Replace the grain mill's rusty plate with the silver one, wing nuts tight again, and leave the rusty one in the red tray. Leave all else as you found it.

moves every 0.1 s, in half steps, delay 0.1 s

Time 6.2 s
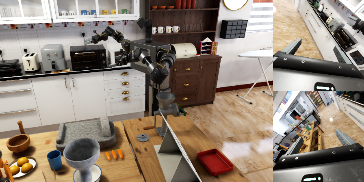C524 R365593755412521457468541585110e440592843 L446613647415531543533468589110e534614568

B554500501
B544500501
B534500501
B521500500
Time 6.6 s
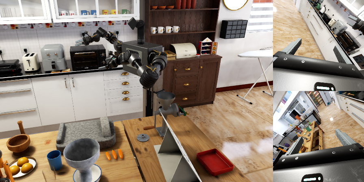C524 R351594742412521457468541585110e428592833 L432614635415531543533468589110e522614557

B508500502
B501500509
B499500523
B500500538
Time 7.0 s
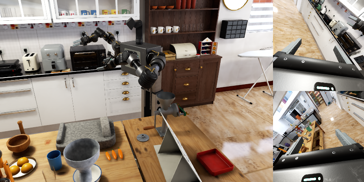C524 R348593737413521454466541584110e420592826 L433613631414531540530469590110e522614554

R498500490 L500502492 B500500552
B500500563
B500500571
R504498501 B500500576
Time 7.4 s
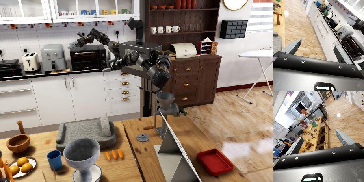C524 R345594705423521440452541577110e400592808 L446613617408531525514468594110e549614557

B500500576
L503500503 B499500575
R499500499 B500500568
B500500560
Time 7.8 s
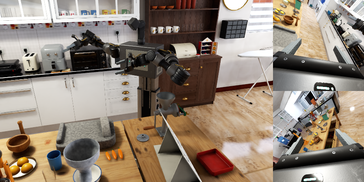C524 R348593673435521427438541567110e385592787 L465613606405531507497468595110e573614564

B500500549
L499500501 B500500536
R500498506 L497498503 B500500521
R497500506
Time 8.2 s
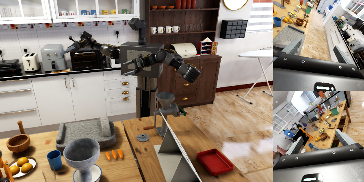C524 R354593651445521419430541558110e374592766 L479613599405531494484468594110e593614574

R497500506 L496500502
hold
hold
R501500499
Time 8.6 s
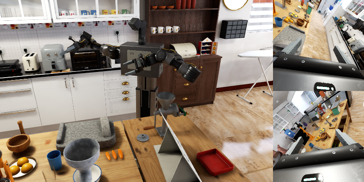C524 R354593651446521419429541558110e374592765 L478613600405531494484469593110e594614575

hold
hold
hold
L544506496500504500500
L589510491501506501500
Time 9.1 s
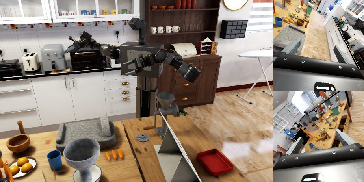C524 R354593651446521419429541558110e374592765 L479613600405531494484468593110e594614575

L618514489501508501500
L623514490501510501500
L618514489501510501500
L613514489501510501500
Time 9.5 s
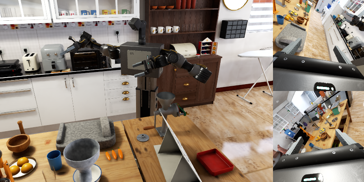C524 R355593651446521419429541558110e374592765 L502616597405531500490468594110e627620591

L609514490501508501500
L613514489501508501500
L614518490501508501500
L613524492499508501500
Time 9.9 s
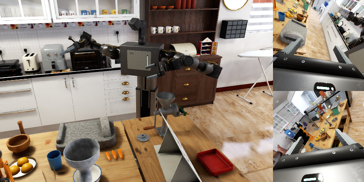C524 R354594651446521419429541558110e374592765 L521619595405530505494467594110e645619608

L605532495497504503500
L595540497496502504490
L588550501493498505500e533426592
L585558504492496506480
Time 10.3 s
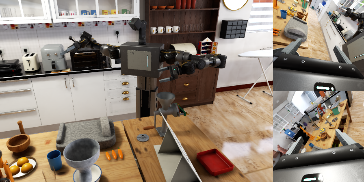C524 R354593651446521419429541558110e374592765 L545626594404528507498469595109e661602635

L582568507489494509500
L578578509488492511490
L571584511486488509500
L566586514486486509490
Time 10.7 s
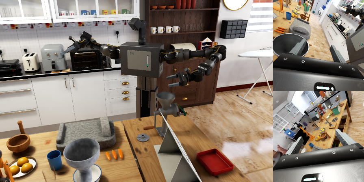C524 R354593651446521419429541558110e374592765 L559638595403523502496475597080e663594644

L564590515485486511500
L567590515485488511490
L569590514485488511500
L566588514485486511490
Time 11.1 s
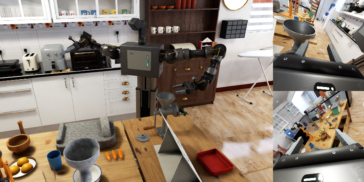C524 R354593651446521419429541558110e374592765 L575658598402514489487486598060e664596644

L566588514485486511500
L566590514485486511490
L566590514485486511500
L560584514486488509500
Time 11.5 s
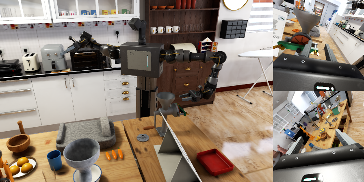C524 R354593651446521419429541558110e374592765 L589676600402505479478496598040e662611637

L539554511490494508500
hold
hold
hold
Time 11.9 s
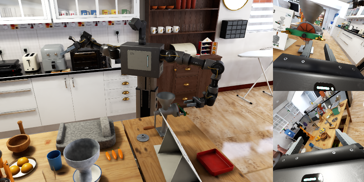C524 R354593651446521419429541558110e374592765 L596685602403500475475500597040e660622634

hold
hold
hold
L501500499
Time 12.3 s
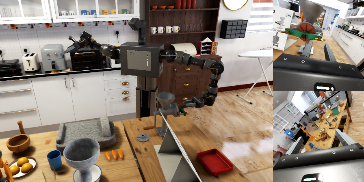C524 R354593651446521419429541558110e374592765 L595685602403500475475500597040e660622634

hold
hold
hold
hold
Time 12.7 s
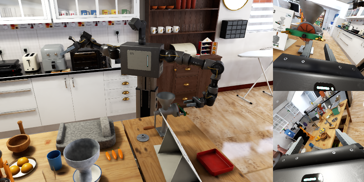C524 R354593651446521419429541558110e374592765 L596685602403500475475500597040e660622634

L501500499542498511500
L501500499585498523500
L500500500606500529500
L499500501606500529500
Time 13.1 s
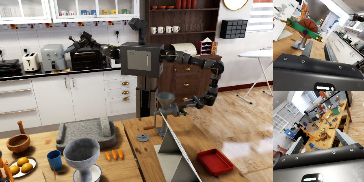C524 R354593651446521419429541558110e374592765 L596685602403500474476463590040e660621634

L500500500606500529500
L499500499601500529500
L486502498580500524500
L470502497557498517500
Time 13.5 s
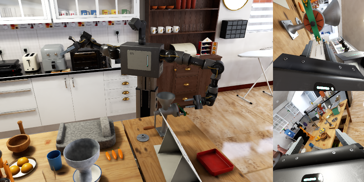C524 R354593651446521419429541558110e374592765 L595685602403500475490407536040e660622634

L462502495543498512500
L462502495537500510500
L463502493534500510500
L461500492529500507500
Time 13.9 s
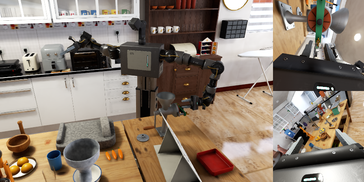C524 R354593651446521419429541558110e374592765 L588686601403500474497401512040e660622634

L460500491519500503500
L463500490
L476500494503500500500
L491500498
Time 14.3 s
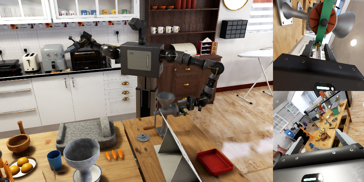C524 R354593651446521419429541558110e374592765 L580686599403500474500400500040e660622633

hold
L500500500500500500460
L500500500
hold
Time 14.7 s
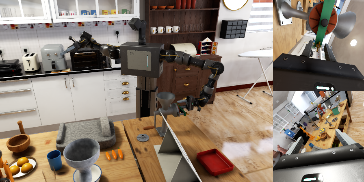C524 R354593651446521419429541558110e374592765 L580686599403500474500400500032e660622633

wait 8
L499498501
hold
hold
L499498501543498512500
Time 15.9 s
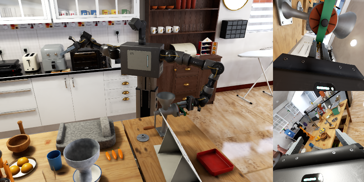C524 R354593651446521419429541558110e374592765 L580686599403501474500400500014e660622633

L499498501586498524500
L499498501611500533500
L500496503606500532526
L499496501569500519500
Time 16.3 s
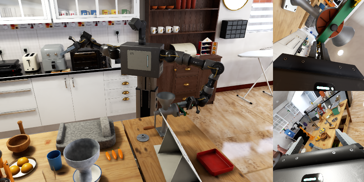C524 R354593651446521419429541558110e374592765 L580686599404501473512412454014e660622633

L499496501527500509500
hold
hold
L501502499
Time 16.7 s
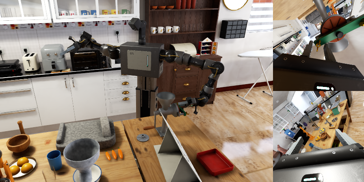C524 R354593652446521419429541558110e374592765 L579685599404500473519432430040e660622633

L503500500
L502488504
L500476508
L500470508493500499500
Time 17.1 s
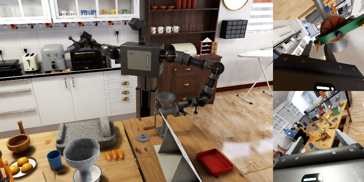C524 R354593651446521419429541558110e374592765 L580684600404500473519432430040e660620634

L500468506489500498500
L503466494487500496500
L505468483487500496500
L507478474486500495500
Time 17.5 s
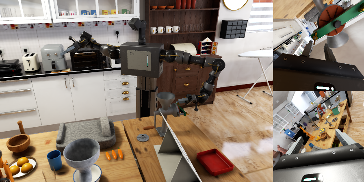C524 R354593651446521419429541558110e374592765 L580678600404500473518427435040e662614635

L507490471484500497500
L511510464487500496500
L512528460487500496500
L510534468486500495500
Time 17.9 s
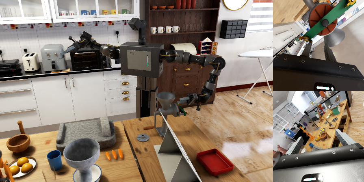C524 R354593652446521419429541558110e374592765 L582677594404500474516420442040e661616634

L505532486484500497500
L498532509487500496500
L494532522487500496500
L492522530486500495500
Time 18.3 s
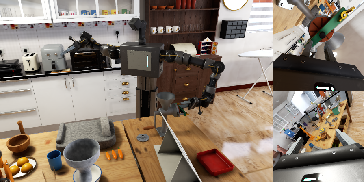C524 R354593651446521419429541558110e374592765 L583683591403500474514415450039e660621632

L490508534486500495500
L488488543487500496500
L487476550487500496500
L488468540487500496500
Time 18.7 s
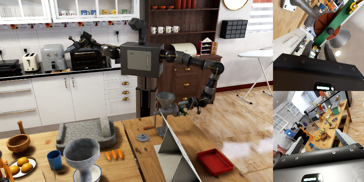C524 R354593651446521419429541558110e374592765 L580684599404500474511409459040e660620634

L493466523486500495500
L499464501487500496500
L504466487487500496500
L507476474486500498500
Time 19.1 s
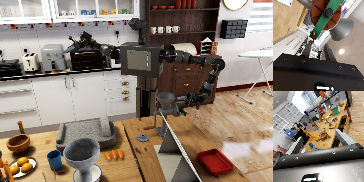C524 R354593651446521419429541558110e374592765 L579677603404500473509406468040e662613636

L510488468484500497500
L511504461487500496500
L512514457487500496500
L510524466486500495500
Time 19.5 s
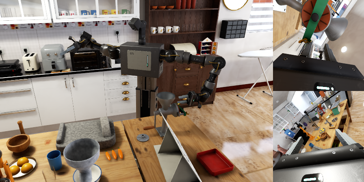C524 R354593652446521419429541558110e374592765 L581676596404500473506403477040e661614635

L506532484486500495500
L500536503486500495500
L497534516487500496500
L492526530487498496500
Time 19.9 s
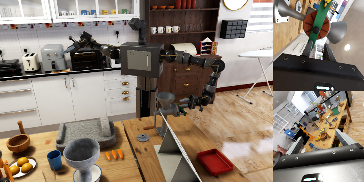C524 R354593651446521419429541558110e374592765 L582682594403500474503401488039e660620633

L489512542487498496500
L485500549486500495500
L485490549486502495500
L490478537487502496500
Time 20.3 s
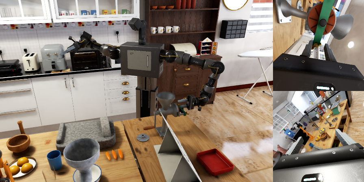C524 R354593651446521419429541558110e374592765 L580684601404500473501400497040e661620634

L495468520487500496500
L497466506487500496500
L501468496487500496500
L507474477486502495500
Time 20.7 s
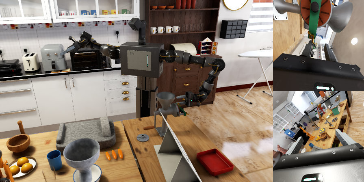C524 R354593651446521419429541558110e374592765 L579679605404500473498400505040e662615635

L512482460484500497500
L513494455486500498500
L511504461487500496500
L509522473487500496500
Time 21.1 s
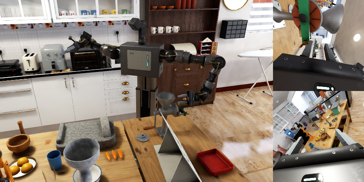C524 R354593652446521419429541558110e374592765 L581675598404500474496401516040e662613635

L505534486486500495500
L501536499486498495500
L498532509486498495500
L492530530487500496500
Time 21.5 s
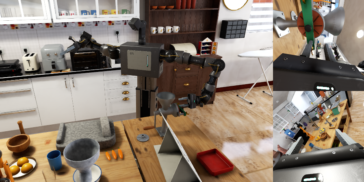C524 R354593651446521419429541558110e374592765 L582681596404500473493404526039e660619634

L487526547487500496500e495518493
L486516552487500496500
L486500542486500495500
L490482532487500496500
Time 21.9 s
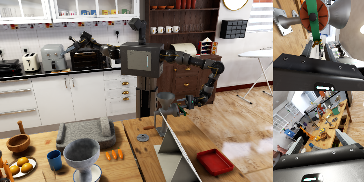C524 R354593651446521419429541558110e374592765 L580685603404500473491407534040e660621633

L494470524487500496500
L498466511487502496500
L501468499486502495500
L507468477484500497500
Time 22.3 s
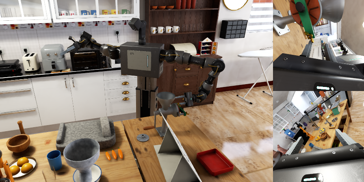C524 R354593651446521419429541558110e374592765 L578680608404500473488411544040e662615636

L511472461487500496500
L512484457487500496500
L510500466487500496500
L509520476486500495500
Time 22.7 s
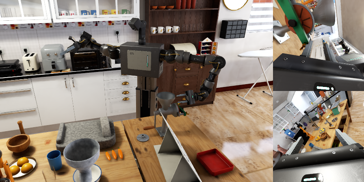C524 R354593651446521419429541558110e374592765 L580675602404500473486415551040e662612636

L506532481486500495500
L502536491486500495500
L499536504487498496500
L494538524487498496500
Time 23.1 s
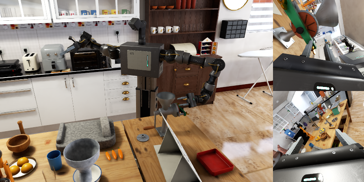C524 R354593652446521419429541558110e374592765 L581680598403500474484421560040e661617634

L488538540487500496500
L487526545487500496500
L489508536487500496500
L495498520
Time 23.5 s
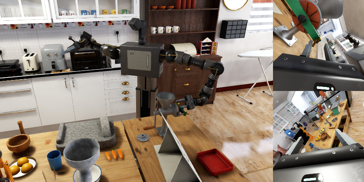C524 R354593651446521419429541558110e374592765 L579687604404500473482428567040e659623633

L499498507
L502504491
L505508480
L508500467
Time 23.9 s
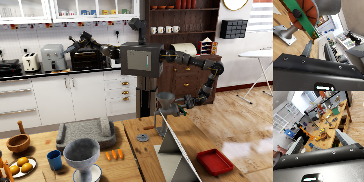C524 R354593651446521419429541558110e374592765 L579687606404500473481430569040e660623633

L508488461
L506488470499500499500
L502494489
hold
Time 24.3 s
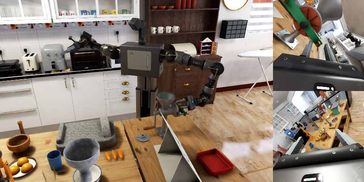C524 R354593651446521419429541558110e374592765 L580686600404500473481431569040e659623632

L501500501500500500460
L500500500
hold
hold
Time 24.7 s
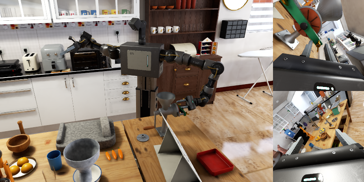C524 R354593651446521419429541558110e374592765 L580686600404500473481431570029e659622632

hold
hold
hold
hold
L500498503543500512500
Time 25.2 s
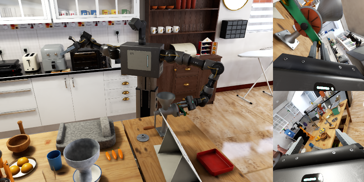C524 R354593651446521419429541558110e374592765 L580686599404500473480431570014e659622632

L500498503585500526500
L500498503608500533500
L501500501611500533500
L501500501611500533500
